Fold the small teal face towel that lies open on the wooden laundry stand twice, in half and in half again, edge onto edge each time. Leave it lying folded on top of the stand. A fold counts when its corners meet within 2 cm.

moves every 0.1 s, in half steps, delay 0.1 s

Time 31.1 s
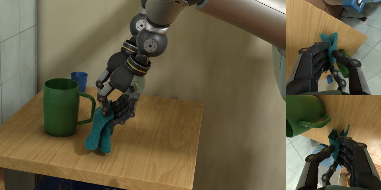C521 R482621541464591479592538504006t500495642i523519647m500519648r477519647e540524617 L485621522459591511410461482008t500504641i523480647m500479648r477483648e519520449

hold
hold
hold
hold
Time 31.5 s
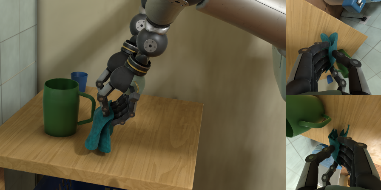C521 R482621541464591479592538504006t500495642i523519647m500519648r477519647e540524617 L485621522459591511410461482008t500504641i523480647m500479648r477483648e519520449

hold
R505506502 L504506500
R510514503 L509512501
R521522505501500502500 L520520503499498503500
R534526506501500504500 L534524505
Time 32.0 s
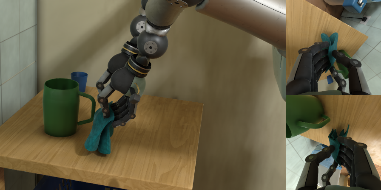C521 R483622541464591479592538504006t500495642i523519647m500519648r477519647e540525617 L485622522459591511410461482008t500504641i523480647m500479648r477483648e518521449

R548524508500500504500 L547524506500500504500
R557522509500500504500 L558522506498500505500
R563520509 L562520507
R564518511501500504500e505502513 L563518509499498503500
